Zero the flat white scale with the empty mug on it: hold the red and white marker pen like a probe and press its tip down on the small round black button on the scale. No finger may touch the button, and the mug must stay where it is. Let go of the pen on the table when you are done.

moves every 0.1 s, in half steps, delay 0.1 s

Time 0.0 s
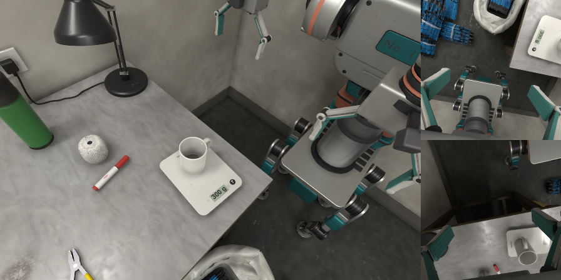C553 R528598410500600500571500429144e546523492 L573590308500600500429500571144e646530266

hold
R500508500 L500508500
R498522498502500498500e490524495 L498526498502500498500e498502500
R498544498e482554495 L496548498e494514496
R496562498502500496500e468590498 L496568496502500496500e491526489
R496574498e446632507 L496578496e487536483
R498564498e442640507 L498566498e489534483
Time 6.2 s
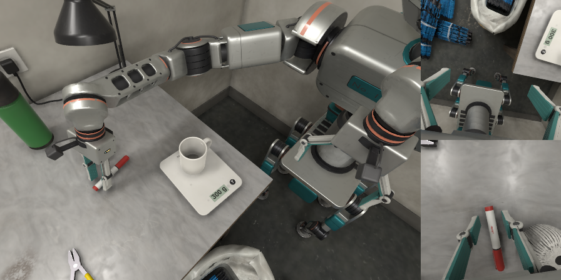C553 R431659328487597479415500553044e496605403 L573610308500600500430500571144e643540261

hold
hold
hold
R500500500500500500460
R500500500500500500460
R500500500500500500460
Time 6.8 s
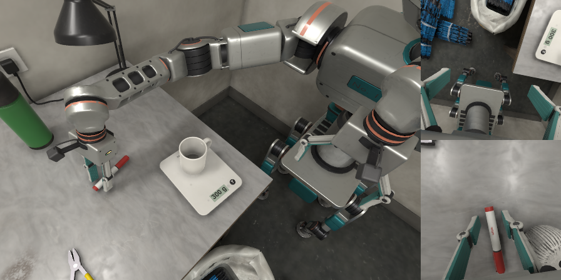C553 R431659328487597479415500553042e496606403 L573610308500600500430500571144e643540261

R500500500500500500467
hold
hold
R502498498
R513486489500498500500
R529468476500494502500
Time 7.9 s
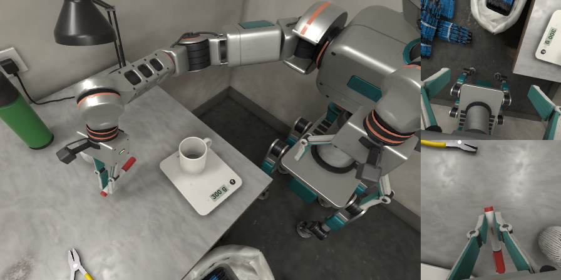C553 R446645317487595470408499539016e495603408 L573610308500600500430500571144e643540261

R616402434455454512500
R620402439449458511500
R624402441443464511500
R627404447437474511500
R629408451431484508500
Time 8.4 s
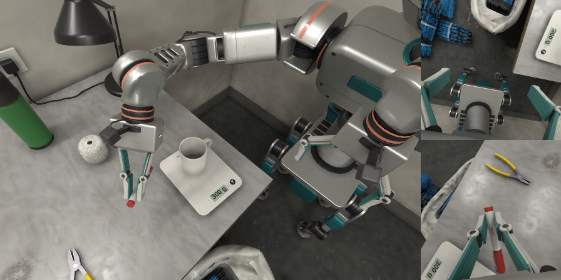C553 R469626305491578438401499513016e495611419 L573610308500600500430500571144e643540261

R630412459427492508500e527604554
R632416465424496506500
R636424476422498506500
R639432486420498505500
R644446502419498507500
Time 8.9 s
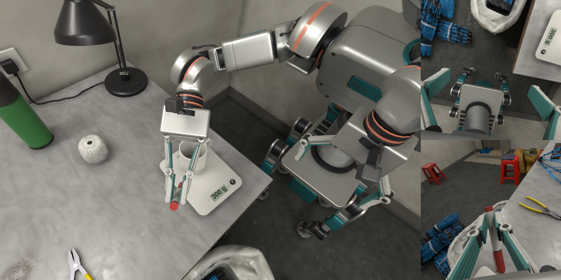C553 R496610298490539408401500510016e501633428 L573610308500600500430500571144e643540261

R647462520423498508500
R642492548436498506500
R628524575450500503500
R601560596468500502500
R574586606
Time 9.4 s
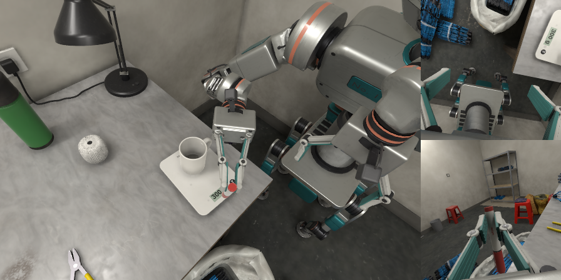C553 R520609306491501400400500509016e518656436 L573610308500600500430500571144e643540261

R546594601e620532649
R527592588e611514632
R514576569e590506601
R503558550e566496576
R500538532e539494546
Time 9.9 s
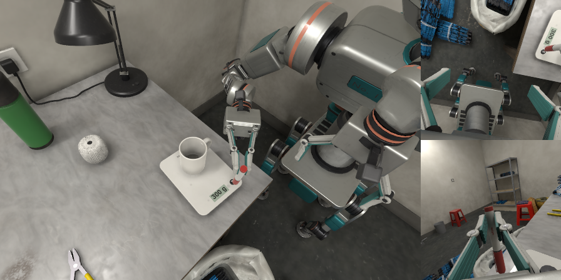C553 R528626324491496400400500509016e543664465 L573610308500600500430500571144e643540261

hold
hold
hold
hold
hold
hold
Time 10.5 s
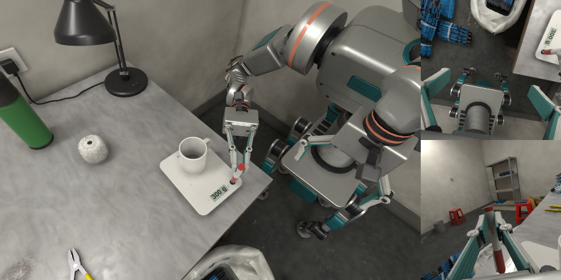C553 R528628326491496401400500509016e545664468 L573610308500600500430500571144e643540261

R500506502
R500510502
R498514504
R498514504
R500514504
R500514504
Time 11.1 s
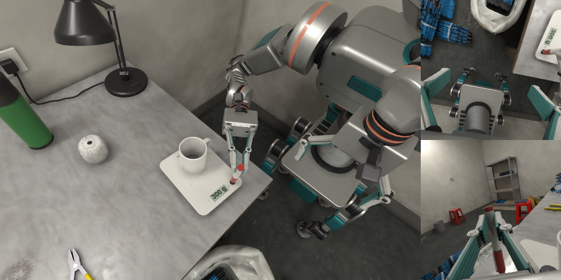C553 R528631327491496401400500509016e546663470 L573610308500600500430500571144e643540261

R500514502
R500512502
R500510502
R502508502
R500508502
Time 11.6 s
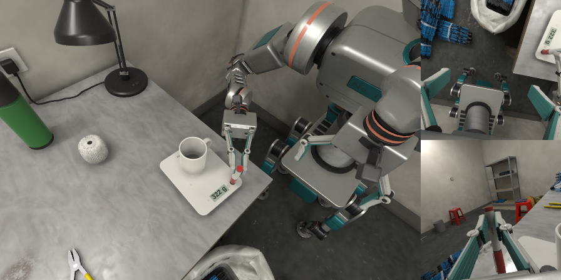C553 R528633327491496401400500509016e547663471 L573610308500600500430500571144e643540261

R500508502
R500508502
R500510502
R500500500
hold
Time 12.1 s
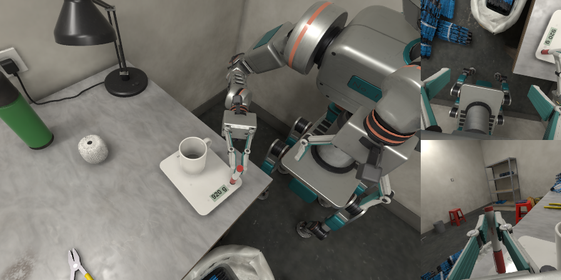C553 R528633328491495401400500509016e547662472 L573610308500600500430500571144e643540261

hold
hold
hold
hold
R500482494
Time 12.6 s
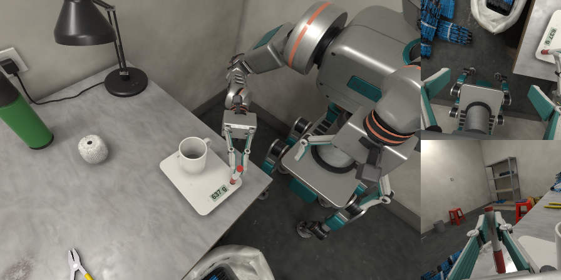C553 R528633328491496401400500509016e547663472 L573610308500600500430500571144e643540261

R499460482
R498432458
R494410434502500500500
R483396411e415522343
R468390398
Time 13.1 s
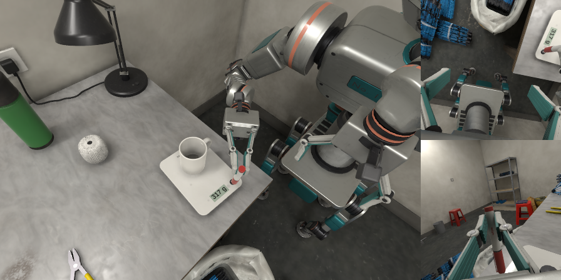C553 R528623321491497400400500509016e540668455 L573610308500600500430500571144e643540261

R440400394508500498500
R415418401516500497500
R388450418536500496500
R369482441552500495500
R357512470566500494500
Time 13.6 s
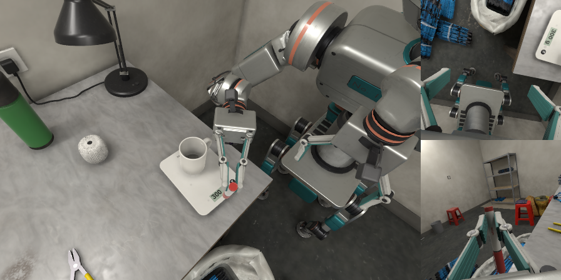C553 R514607301491508401400500509016e515654428 L573610308500600500430500571144e643540261

R354534494575500492500
R357552512577502492500
R360564526577502492500
R364572536575502492500
R367578545573504492500
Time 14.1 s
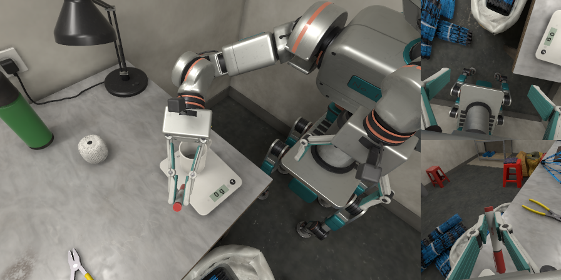C553 R486615299492554416400500509016e498625423 L573610308500600500430500571144e643540261

R369582551571510490500
R373586555567518490500
R377590557563528489500
R380594561557538489500
R382596565551544489500
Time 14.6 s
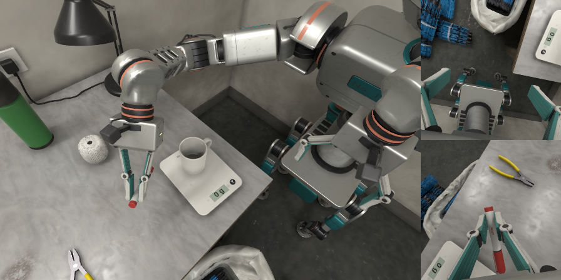C553 R463631307493584446401501516016e495610415 L573610308500600500430500571144e643540261

R386598570545546488500
R392596570535544490500
R402592569526540493500
R416582561516532497500
R433568552508524500500
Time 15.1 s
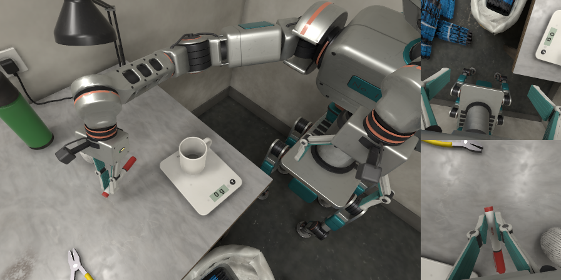C553 R441649320490596475410502544016e496604404 L573610308500600500430500571144e643540261

R452550537
R471536524502508500500
R483520513
hold
hold
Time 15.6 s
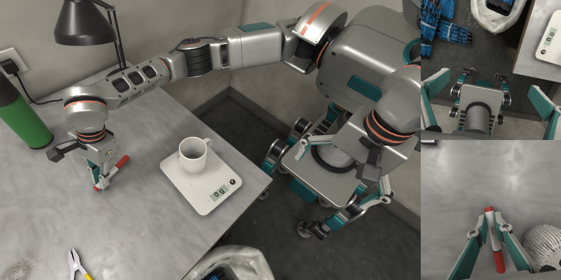C553 R431659328488597480415500553016e496606402 L573610308500600500430500571144e643540261

R500502502500500502500
hold
hold
hold
R500500500500500498524
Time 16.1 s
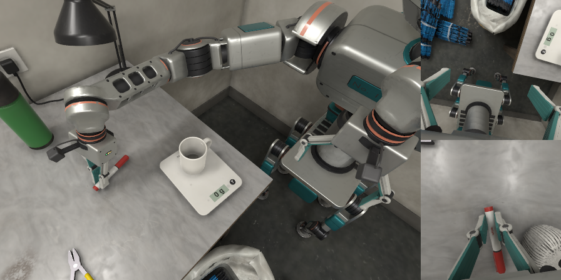C553 R431659328487597480415500553016e496606403 L573610308500600500430500571144e643540261

hold
hold
hold
R500496498
R500480500
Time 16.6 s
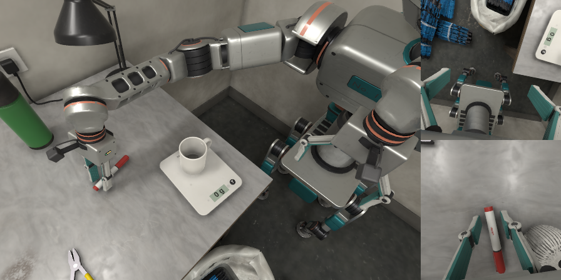C553 R431659328488597480415500553040e496606402 L573610308500600500430500571144e643540261

R504456502
R514424505
R526398505
R540386502
R550386501
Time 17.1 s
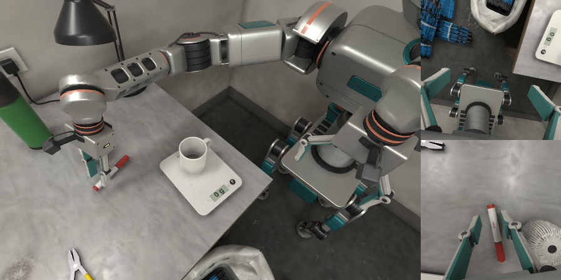C553 R433647329487597480415500553040e495599405 L573610308500600500430500571144e643540261

R552400499
R544418500
R530446500
R516472501500500498500
R506490500
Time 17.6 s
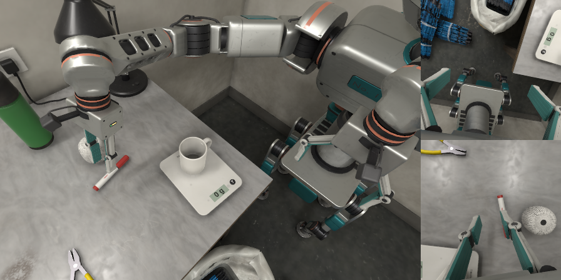C553 R442630329487597480415500553040e494592409 L573610308500600500430500571144e643540261

hold
hold
hold
hold
hold
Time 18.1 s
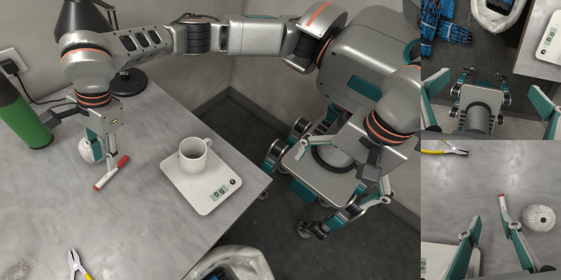C553 R442629329488597480415500553040e494592409 L573610308500600500430500571144e643540261

hold
hold
hold
hold
hold
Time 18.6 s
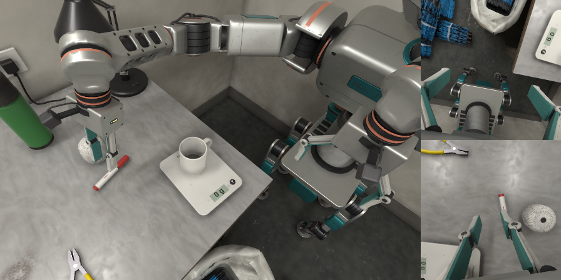C553 R442629329488597480415500553040e494592409 L573610308500600500430500571144e643540261

hold
hold
hold
hold
hold
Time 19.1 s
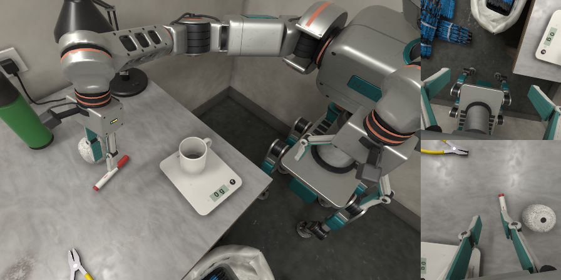C553 R442629329488597480415500553040e494592409 L573610308500600500430500571144e643540261

done
